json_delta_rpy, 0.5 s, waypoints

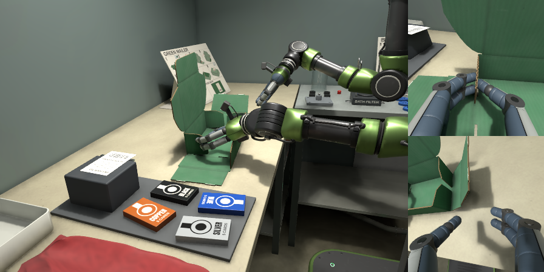R 467 -229 87, 55 23 -80, 10 -97 -21, 52, tips 0 -35 146, 12 34 147, -12 34 147. L 582 117 52, 90 7 -43, 7 -100 -2, 0, tips 0 8 143, 12 -6 146, -12 -6 144. Base. Camera 294 880 393, 32 -87 -37, -94 -33 -4

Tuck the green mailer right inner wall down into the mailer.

{"right": {"position": {"x": 88.9, "y": -55.9, "z": -7.1}, "rotation": {"roll": 8.8, "pitch": 1.3, "yaw": 0.0}, "grip": 0.37, "thumb": {"thumb_x": 0.0, "thumb_y": 2.0, "thumb_z": -0.1}, "index": {"index_x": 0.0, "index_y": -2.5, "index_z": 0.1}, "middle": {"middle_x": 0.0, "middle_y": -2.3, "middle_z": 0.2}}, "left": {"position": {"x": 0.6, "y": -2.9, "z": -8.4}, "rotation": {"roll": -1.1, "pitch": -2.5, "yaw": -0.4}, "thumb": {"thumb_x": 0.0, "thumb_y": -19.5, "thumb_z": -11.5}, "index": {"index_x": 0.0, "index_y": 17.4, "index_z": -9.5}, "middle": {"middle_x": 0.0, "middle_y": 13.4, "middle_z": -6.0}}}
